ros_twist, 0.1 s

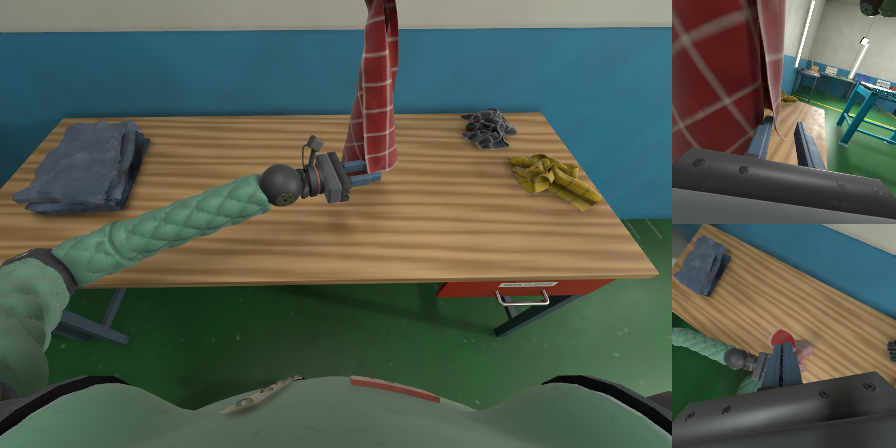R 701 -62 1371, 35 36 -87, 72 -70 0, 2. L 607 -83 1037, 30 -95 -9, -95 -30 0, 31. Base. Head 0 54. Camera 136 0 1495, 58 0 -82, 0 -100 0

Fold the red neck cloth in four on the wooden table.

right_twist: {linear: {x: 0.000, y: 0.000, z: 0.000}, angular: {x: 0.00, y: 0.00, z: 0.00}}
right_gripper: {position: 0.000}
left_twist: {linear: {x: -0.004, y: -0.006, z: 0.000}, angular: {x: 0.01, y: 0.01, z: 0.53}}
left_gripper: {position: 0.031}
cmd_vel: {linear: {x: 0.000, y: 0.000}, angular: {z: 0.00}}
head: {pan: 0.00, tilt: 0.00}
